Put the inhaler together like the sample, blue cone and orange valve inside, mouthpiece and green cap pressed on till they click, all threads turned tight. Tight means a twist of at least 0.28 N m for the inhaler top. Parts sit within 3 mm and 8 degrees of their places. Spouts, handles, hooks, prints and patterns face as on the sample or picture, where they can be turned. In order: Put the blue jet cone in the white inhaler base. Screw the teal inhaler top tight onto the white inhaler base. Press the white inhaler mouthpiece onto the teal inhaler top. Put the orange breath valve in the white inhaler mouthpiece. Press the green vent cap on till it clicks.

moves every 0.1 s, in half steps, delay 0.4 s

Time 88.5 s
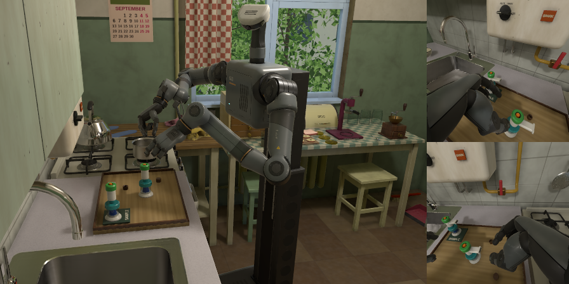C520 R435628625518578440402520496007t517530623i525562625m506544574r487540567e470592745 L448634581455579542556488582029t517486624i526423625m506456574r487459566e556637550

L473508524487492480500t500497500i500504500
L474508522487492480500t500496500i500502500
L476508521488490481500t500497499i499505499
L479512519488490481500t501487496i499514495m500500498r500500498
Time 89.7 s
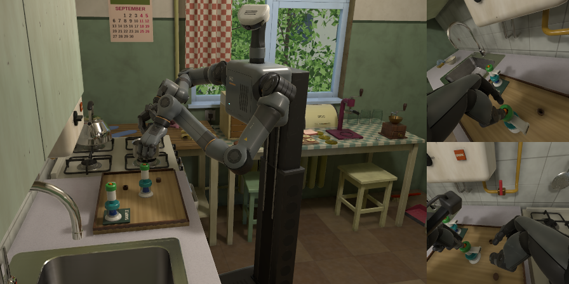C520 R434628625518578440402520496007t517530623i525562625m506544574r487540567e470592745 L437644591482597514537493593002t517466623i525440625m506456575r487459567e523632561

hold
L500502500500498500500
L501506502
L503510500
L503514500
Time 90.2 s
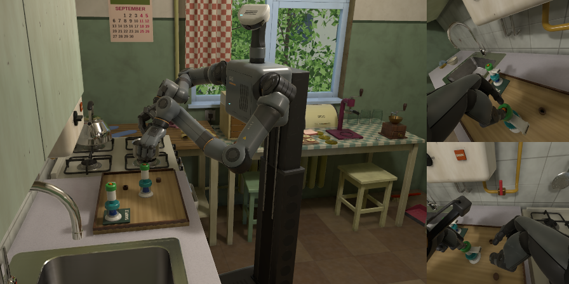C520 R435628625518578440402520496007t517530623i525562625m506544574r487540567e470592745 L436645591484598513536494593002t517467624i525440625m506456575r487459567e522631561

L500516500
L500516500
L500520500500500497500i500500499
L500524500
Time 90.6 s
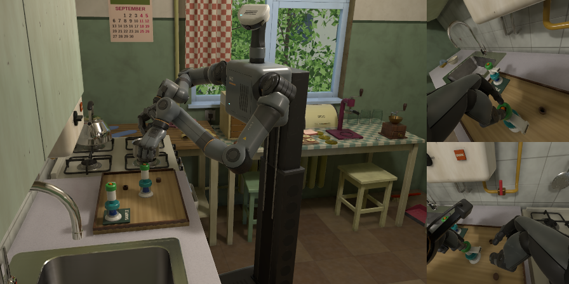C520 R435628625518578440402520496007t517530623i525562625m506544574r487540567e470592745 L437647591484598513535494593002t517467624i525440625m506456575r487459567e522632562

L500530500i500501499
L500536500
L500538500t500496499
L498540501t501491498i500506498m500500498r500500499
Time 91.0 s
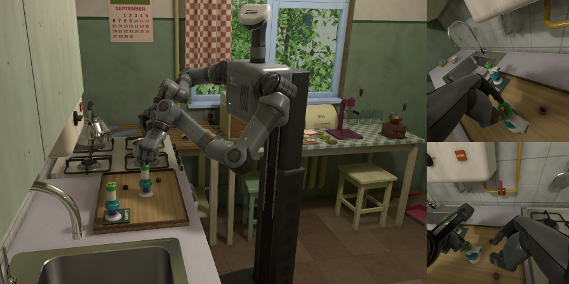C520 R435628626518578440402519496007t517530623i525562625m506544574r487540567e470592745 L437648591483598512535494593004t517469624i525439625m506456575r487459567e523632562

Lm500500497r500500497
hold
Lm500500498
Lr500500499
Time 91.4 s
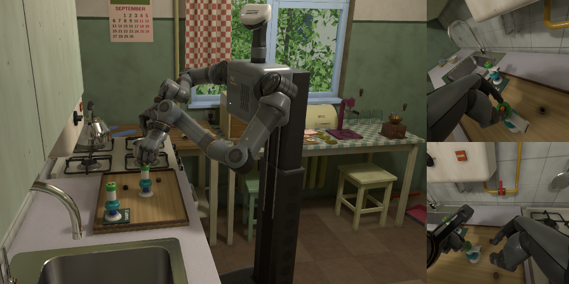C520 R436628626518578440402519496007t517530623i525562625m506544574r487540567e470592745 L437648591482598513535494593005t517469624i525438625m506456575r487459567e524633562

Rt500496500i501504500
Rt500490500i501510500 L497534500
Rt500487500i501513500 L497528500
L497518500
L499504498
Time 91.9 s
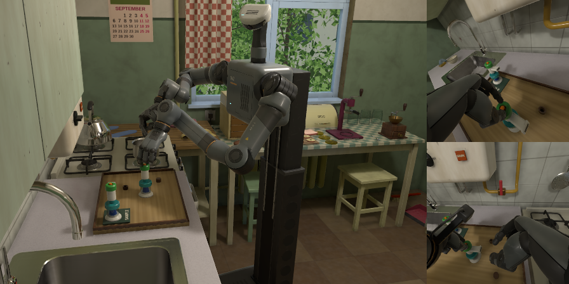C520 R436628626518578440402519496007t517530623i525563625m506544574r487540567e470592745 L437648591482598513535494593005t517468624i525438624m506456572r487459564e524633562

Ri500502500 L499488498
L502474499500500500500t500493498e491490495
L509462495502502503500t500503500i500497501m500500501r500500501
L516460488503504508500t499516501i501485502m500500502r500500502
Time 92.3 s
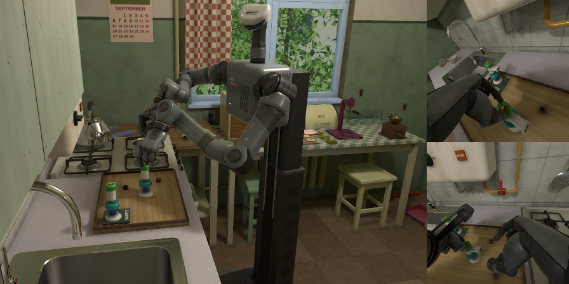C520 R435628626518578440402519496026t517518623i526575625m506544574r487540567e470592745 L437648591484598513535494593005t517468624i525438625m506456572r487459564e523633562

L524468479508506514500t500524502i502478502m500500503r500500503
L532476473514508522500t500520501
L537482469517510525500i501490500
L538484468516512528500
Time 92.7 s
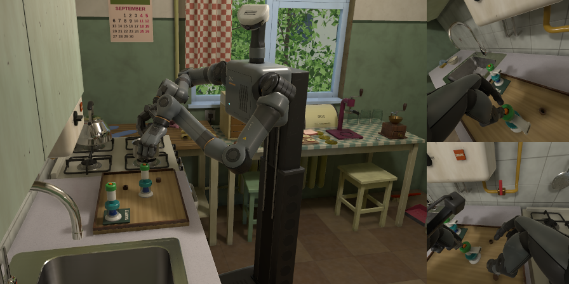C520 R434628626518578440402520496027t517516623i526576625m506544574r487540567e470592745 L437642590483598514536493593000t517464622i525442624m506456572r487459564e522631561

L537486469516512528500e597512468
L534488472514510525500e593508474
L525492480511508517500
L516496488509506511500
